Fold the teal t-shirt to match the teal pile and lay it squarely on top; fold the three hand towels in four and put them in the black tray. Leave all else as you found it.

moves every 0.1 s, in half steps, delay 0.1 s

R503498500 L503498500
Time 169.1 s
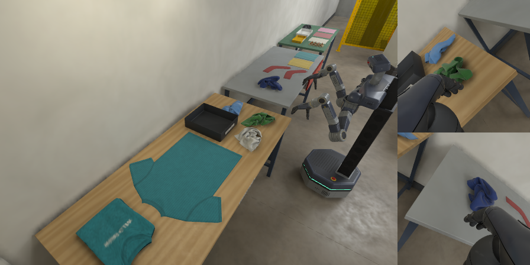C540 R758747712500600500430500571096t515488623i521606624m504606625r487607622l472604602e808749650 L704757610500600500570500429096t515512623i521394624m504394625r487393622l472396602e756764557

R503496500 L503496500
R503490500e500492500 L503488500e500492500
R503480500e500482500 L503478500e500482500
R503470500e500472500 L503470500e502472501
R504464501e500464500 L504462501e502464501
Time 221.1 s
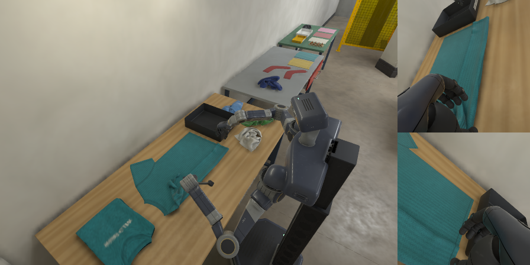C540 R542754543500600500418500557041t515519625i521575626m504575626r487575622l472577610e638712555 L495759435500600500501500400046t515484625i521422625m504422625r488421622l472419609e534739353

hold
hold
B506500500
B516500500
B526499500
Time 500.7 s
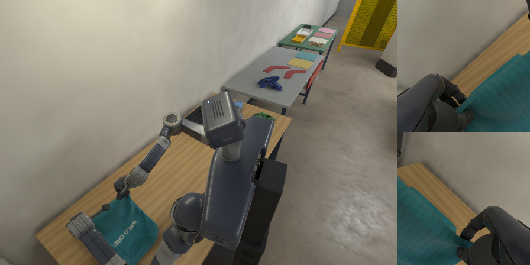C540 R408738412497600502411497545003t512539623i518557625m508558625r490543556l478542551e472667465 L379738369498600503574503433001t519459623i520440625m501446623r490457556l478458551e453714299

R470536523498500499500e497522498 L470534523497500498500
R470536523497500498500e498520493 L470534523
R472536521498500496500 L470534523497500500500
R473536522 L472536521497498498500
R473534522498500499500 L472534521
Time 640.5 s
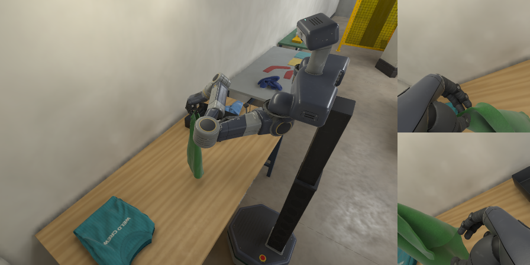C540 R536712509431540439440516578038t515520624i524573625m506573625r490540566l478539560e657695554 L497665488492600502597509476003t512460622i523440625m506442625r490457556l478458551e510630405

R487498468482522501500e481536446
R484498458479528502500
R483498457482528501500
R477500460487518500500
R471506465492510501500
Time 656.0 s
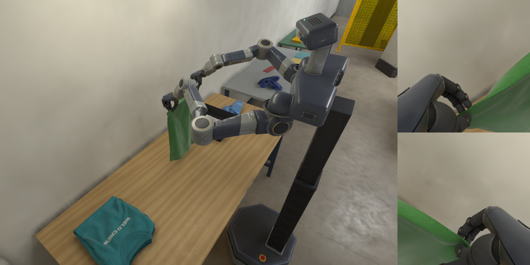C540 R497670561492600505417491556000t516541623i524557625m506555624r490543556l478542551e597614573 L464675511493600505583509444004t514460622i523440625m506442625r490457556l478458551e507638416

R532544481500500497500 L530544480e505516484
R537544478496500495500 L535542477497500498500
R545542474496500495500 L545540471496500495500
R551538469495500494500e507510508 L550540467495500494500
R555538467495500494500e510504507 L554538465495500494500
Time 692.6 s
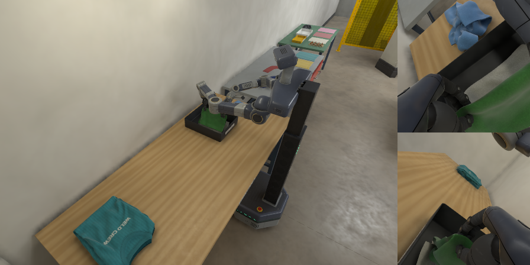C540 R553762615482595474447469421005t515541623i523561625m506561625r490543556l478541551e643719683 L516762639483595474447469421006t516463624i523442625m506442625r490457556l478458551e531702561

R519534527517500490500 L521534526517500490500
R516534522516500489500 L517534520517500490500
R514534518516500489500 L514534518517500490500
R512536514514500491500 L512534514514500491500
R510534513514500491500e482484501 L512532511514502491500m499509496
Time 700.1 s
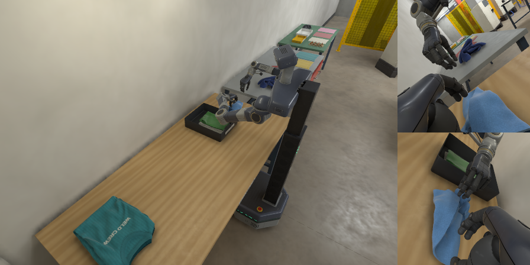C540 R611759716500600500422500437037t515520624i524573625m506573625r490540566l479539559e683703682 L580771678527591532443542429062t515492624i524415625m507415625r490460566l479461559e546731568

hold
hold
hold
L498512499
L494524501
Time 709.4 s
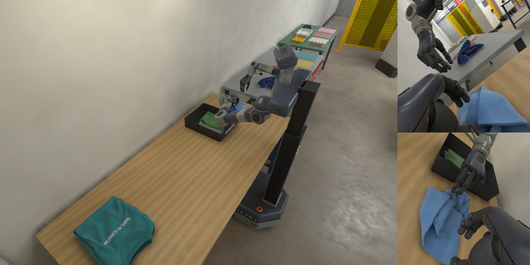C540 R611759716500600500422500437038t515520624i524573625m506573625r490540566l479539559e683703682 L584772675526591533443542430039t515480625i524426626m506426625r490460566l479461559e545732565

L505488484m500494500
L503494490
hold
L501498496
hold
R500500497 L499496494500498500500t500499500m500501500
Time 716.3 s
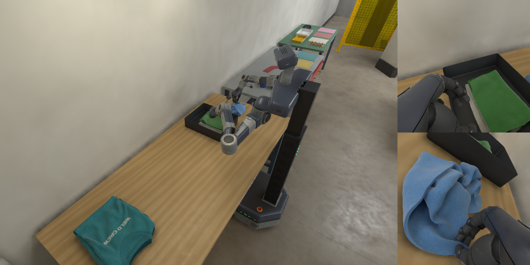C540 R594793719500600500423500436002t516540622i523557625m506558624r490543556l478542551e659719683 L537741588528586541583500444036t515479624i524428625m506428625r490460566l478461560e544709473

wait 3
R502502497t501514495
R501498496
R501496496
R501494498
R501488498m500493497
R500482497
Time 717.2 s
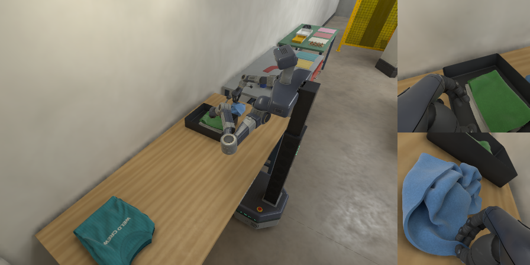C540 R594793718500600500423500436001t516541622i523557625m506557624r490543556l478542551e659719683 L536742588528586541583500444036t515479624i524428625m506428625r490460566l478461560e544709473

R501472496
R499462494 L501500498
R499452494i498490496
R499450494e512472507
R499468494
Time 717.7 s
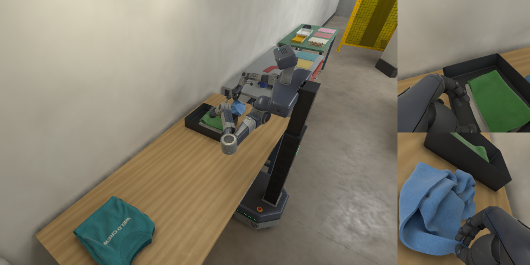C540 R594784718500600500423500436001t516541623i523557625m506557624r490543556l478542551e663715684 L536742588528587541583500444036t515479624i524428625m506428625r490460566l478461560e544709473

hold
hold
R501498498
hold
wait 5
Re494514498
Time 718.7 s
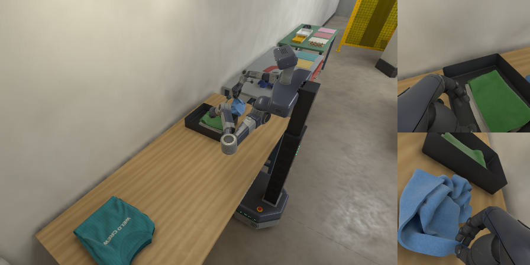C540 R594780717500600500423500436001t516541623i523557625m506557624r490543556l478542551e664713685 L536742588528586541583500444036t515479624i524428625m506428625r490460566l478461560e544709473

Re496528492
Re494536491
Re493536490
Re488534489
Re487532488
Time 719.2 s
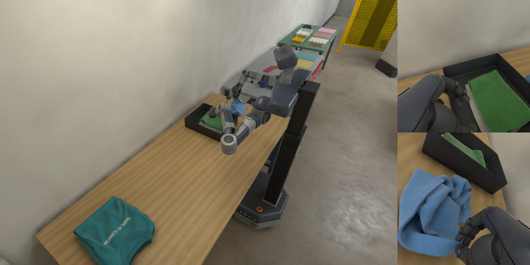C540 R594780717500600500423499436001t516541623i523557625m506557624r490543556l478542551e664720683 L536742588528586541583500444036t515479624i524428625m506428625r490460566l478461560e544709473

Re486530489
R499490494500502500500e490526490
R497472488500506500500e506516492
R496454479499510502500e521504496
R495444474500512503500
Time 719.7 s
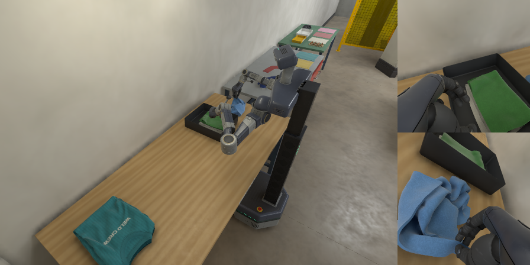C540 R593779716500600499423499437001t516541623i523557625m506557624r490543556l478542551e663727680 L536742588528586541583500444036t515479624i524428625m506428625r490460566l478461560e544709473

R494440468499512504500
R492436464498514503500
R492434461496516502500
R493434457498516503500e525496497
R493434452498518503500e525494497
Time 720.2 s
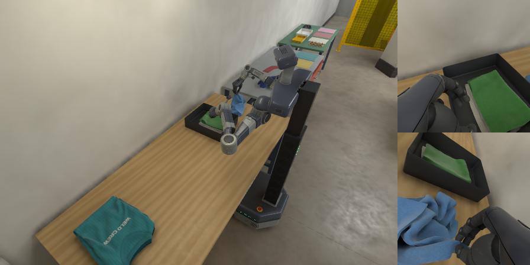C540 R591761707497600498415497448001t516541622i523557625m506557624r490543556l478542551e670728678 L536742588528586541583500444036t515479624i524428625m506428625r490460566l478461560e544709473

R491436448498520503500e522496497
R491438446498522503500e520496497
R492440444498522503500
R493442442499522502500
R492446441499522502500
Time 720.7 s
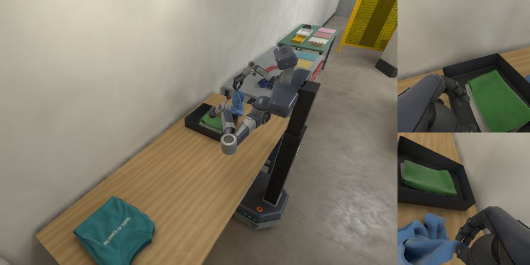C540 R588745695494600498407494464001t515541622i523557625m506557624r490543556l478542551e677727677 L536742588528586541583500444036t515479624i524428625m506428625r490460566l478461560e544709473

R493448442499520502500
R495454444499518502500
R495460446499518502500e505482506
R495464451499516502500e501480508
R496474462499512502500e498486506
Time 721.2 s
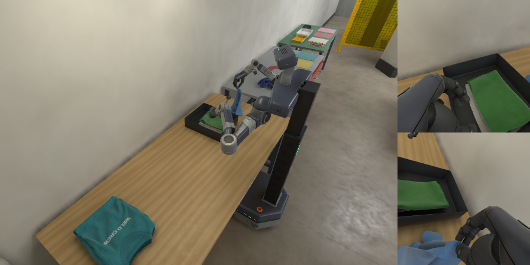C540 R586730678492600499402492484001t515541622i523557625m506557624r490543556l478542551e679723678 L536742588528586541583500444036t515479624i524428625m506428625r490460566l478461560e544709473

R498486479e498494503
Re499498502
hold
hold
hold
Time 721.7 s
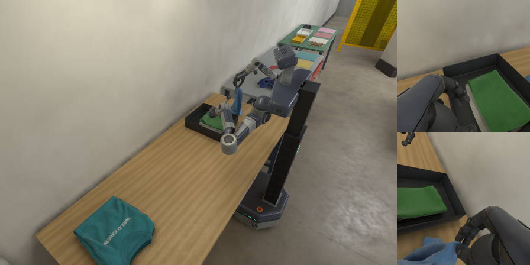C540 R585727673491600499401491489001t515541622i523557625m506557624r490543556l478542551e678721679 L536742588528586541583500444036t515479624i524428625m506428625r490460566l478461560e544709473

hold
hold
R501496498 L501494498
R501488498e500490500 L501488498e497484500
R503478500e501478498 L501478498e497474500
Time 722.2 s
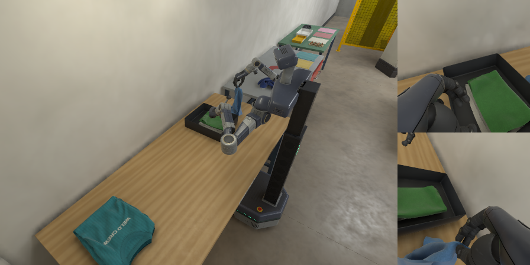C540 R585726673491600499401491489001t515541622i523557625m506557624r490543556l478542551e678721679 L536741588528586541583500444036t515479624i524428625m506428625r490460566l478461560e544708473

R503468500e501470498 L501470498e499468502
R502462497e500464500 L501462498e499462502
R502454497e499456502 L501454498e496456502
R501446498e496452505 L501446498e496454502
R501450498e496456502 L504452498e496456502
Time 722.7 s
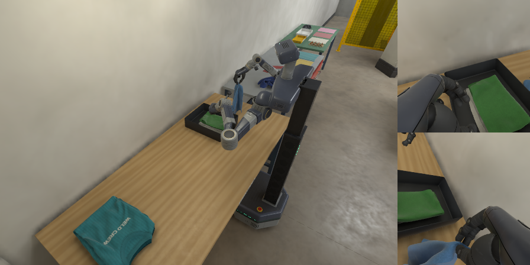C540 R585717673491600499401491489001t515541622i523557625m506557624r490543556l478542551e679711679 L536732588528586541583500444036t515479624i524428625m506428625r490460566l478461560e544699473

R501456498e499458502 L504456498e498458503
R501460498e500462500 L501460498e499462502
R503460500e500462500 L501460498e499462502
R503462500e500464500 L501462498e499462502
R501462498e500464500 L501464498e498464503
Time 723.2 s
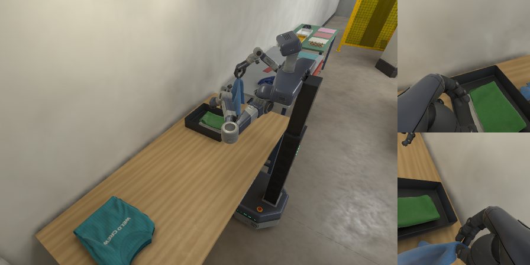C540 R585705673491600499401491489001t515541622i523557625m506557624r490543556l478542551e678700679 L536720588528587541583500444036t515479624i524428625m506428625r490460566l478461560e544687473

R501462498e500464500 L503464500e498464503
R501462498e501464498 L503464500e499464502
R501456498e500458500 L501456498e499458502
R502454497e500456500 L502452497e499456502
R504454498e500458500 L502454497e499456502
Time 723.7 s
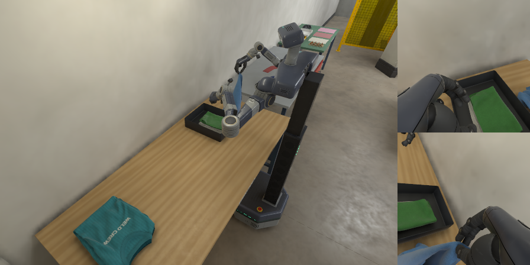C540 R585694673491600499401491489001t515541622i523557625m506557624r490543556l478542551e678689679 L536709588528586541583500444036t515479624i524428625m506428625r490460566l478461560e544676473

R503456500e500458500 L501458498e498458503
R501458498e500458500 L501458498e498458503
R501458498e500460500 L501458498e499460502
R501456498e500460500 L501458498e499458502
R501456498e500458500 L501458498e499458502
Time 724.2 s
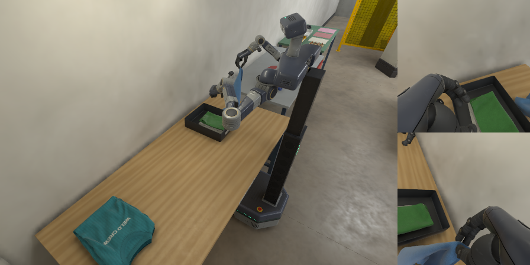C540 R585683673491600499401491489001t515541622i523557625m506557624r490543556l478542551e678677679 L536698588528587541583500444036t515479624i524428625m506428625r490460566l478461560e544664473

R501456498e500458500 L502456497e498458503
R502458497e500460500 L504458498e498458503
R502458497e500460500 L503458500e498458503
R503460500e501460498 L501462498e499460502
R503468500e502466497 L501468498e502464501
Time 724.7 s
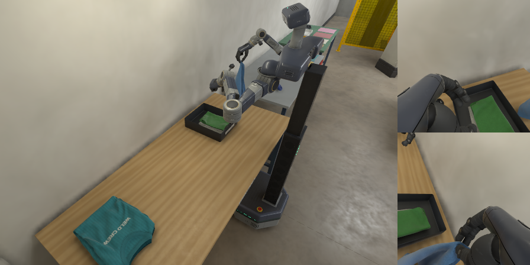C540 R585670673491600499401491489001t515541622i523557625m506557624r490543556l478542551e678665679 L536685588528587541583500444036t515479624i524428625m506428625r490460566l478461560e544652473

R501478498e502476497 L502478497e499476502
R502488497e501488498 L502488497e499488502
hold
R501496498
hold
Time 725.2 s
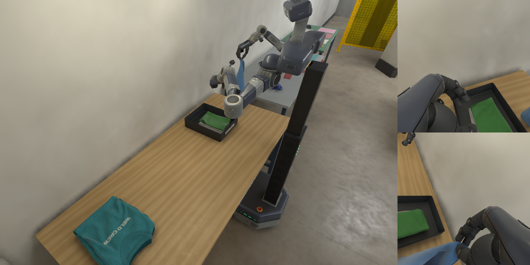C540 R585665673492600499401491489001t515541622i523557625m506557624r490543556l478542551e679660679 L536680588528587541583500444036t515479624i524428625m506428625r490460566l478461560e544647473

hold
hold
hold
hold
hold
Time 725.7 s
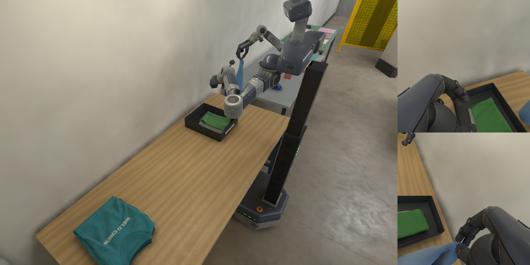C540 R585665673492600499401491489001t515541622i523557625m506557624r490543556l478542551e679660679 L536680588528586541583500444036t515479624i524428625m506428625r490460566l478461560e544647473

B493501500
B481503500
B468505500
B456507500
B447508501
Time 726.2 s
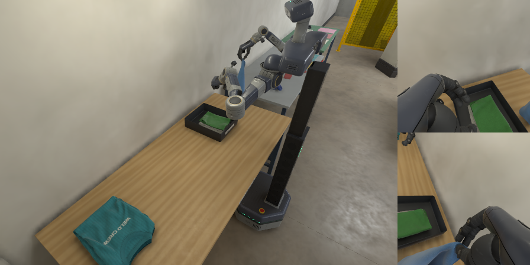C540 R589666669492600499401492489001t515541622i523557625m506557624r490543556l478542551e685660673 L541681584529587541583499444036t515479624i524428625m506428625r490460566l478461560e550647467

B443508501
B442508500
B445508500
B453507501
B463506501
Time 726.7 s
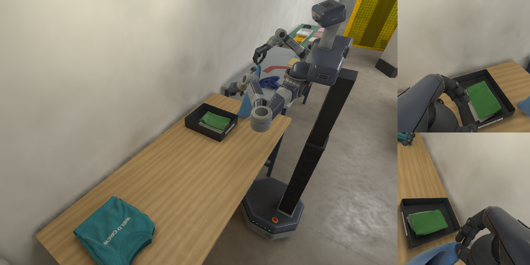C540 R614665646491600499401491489001t515541622i523557625m506557624r490543556l478542551e707660653 L566680561528586542583500444036t515479624i524428625m506428625r490460566l478461560e573647447

B475504500
B488502500
B498504500
B501510500
B501518500
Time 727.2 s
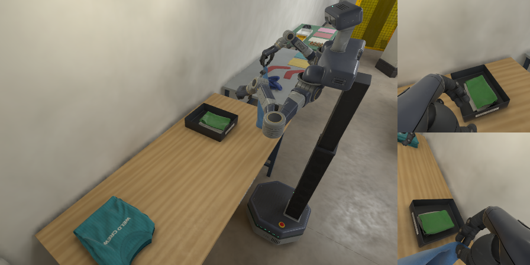C540 R623665638491600499401491489001t515541622i523557625m506557624r490543556l478542551e715659644 L574680552528586542583500444036t515479624i524428625m506428625r490460566l478461560e581647438

B500527500
B499535500
B499542500
B500548500
B500553500
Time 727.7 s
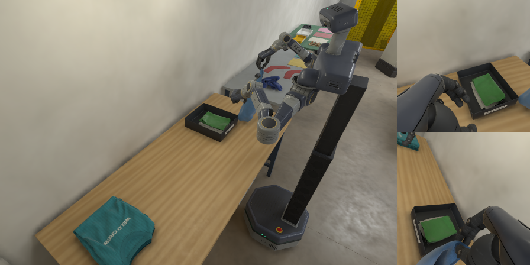C540 R613665625491600499401491489001t515541622i523557625m506557624r490543556l478542551e706659631 L565680539528587542583500444036t515479624i524428625m506428625r490460566l478461560e573647424

B500557500
B500560500
B501561500
B500562500
B500563500
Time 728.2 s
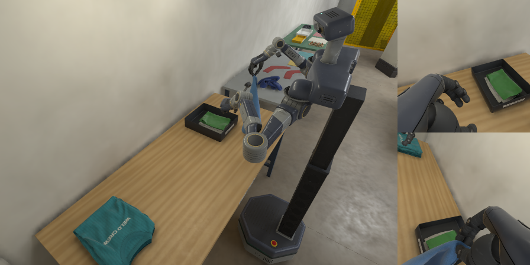C540 R596666602492600499401492489001t515541622i523557625m506557624r490543556l478542551e688660604 L548680516528587541583500444036t515479624i524428625m506428625r490460566l478461560e555647398

B500562500
B500559500
B500555500
B500550500
B500544500
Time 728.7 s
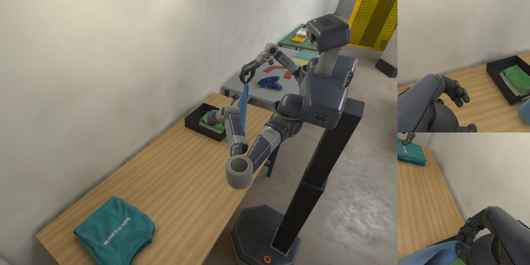C540 R577665572492600499401492489001t515541622i523557625m506557624r490543556l478542551e670659577 L529680487528586542583500444036t515479624i524428625m506428625r490460566l478461560e536647370

B500538500
B500531499
B500523499
B500515500
B500507501
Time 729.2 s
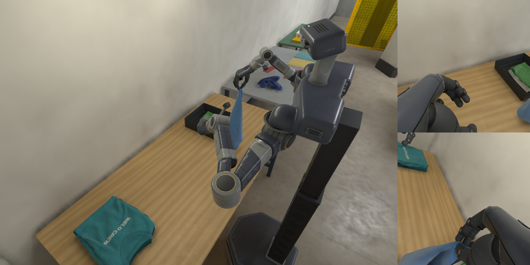C540 R565665554492600499401492489001t515541622i523557625m506557624r490543556l478542551e659660560 L517680468528586542583500444036t515479624i524428625m506428625r490460566l478461560e525647354

hold
hold
hold
hold
L499500494500498500500
